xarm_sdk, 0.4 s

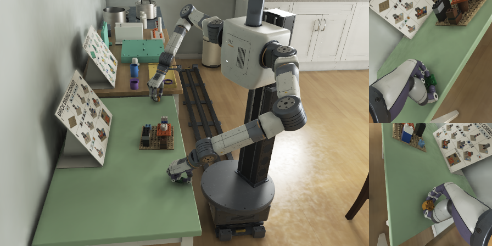R 333 -399 20, 0 0 -100, 93 37 0, 24, tips 15 28 124, 24 66 125, 6 67 125, -10 43 56, -22 42 51. L 588 239 -4, 0 0 -100, -60 80 0, 15, tips 17 -26 106, 18 -68 107, 6 -44 64, -9 -41 58, -21 -40 52. Base. Camera 1144 1085 918, -47 -70 -53, -84 55 3
right.set_servo_cartesian([333.1, -399.0, 19.7, 180.0, 0.1, 112.0])
right.set_gripper_position(211)
right.move_thumb(15.3, 27.5, 124.1)
right.move_index(23.6, 66.1, 125.1)
right.move_middle(5.8, 66.7, 124.8)
right.move_ring(-10.4, 43.1, 55.7)
right.move_little(-21.9, 41.7, 50.6)
left.set_servo_cartesian([587.6, 239.3, -4.0, -179.9, 0.1, -143.0])
left.set_gripper_position(133)
left.move_thumb(17.5, -26.1, 106.3)
left.move_index(17.5, -68.4, 107.0)
left.move_middle(6.3, -43.9, 64.5)
left.move_ring(-9.5, -40.7, 57.7)
left.move_little(-21.3, -40.4, 51.9)
base.move(0.0, 0.0, 0.0)

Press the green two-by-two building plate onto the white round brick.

right.set_servo_cartesian([333.3, -398.9, 19.7, 180.0, 0.1, 112.0])
right.set_gripper_position(79)
right.move_thumb(17.3, 50.6, 116.2)
right.move_index(21.9, 53.6, 121.3)
right.move_middle(5.2, 55.5, 120.2)
right.move_ring(-10.2, 42.6, 56.0)
right.move_little(-21.4, 41.2, 51.4)
left.set_servo_cartesian([580.7, 218.2, 25.1, -180.0, 0.0, -141.6])
left.set_gripper_position(5)
left.move_thumb(18.4, -38.2, 101.9)
left.move_index(19.9, -56.8, 102.5)
left.move_middle(6.3, -44.9, 62.5)
left.move_ring(-10.5, -41.7, 56.7)
left.move_little(-21.0, -40.6, 51.5)
base.move(-0.1, 0.0, 0.0)
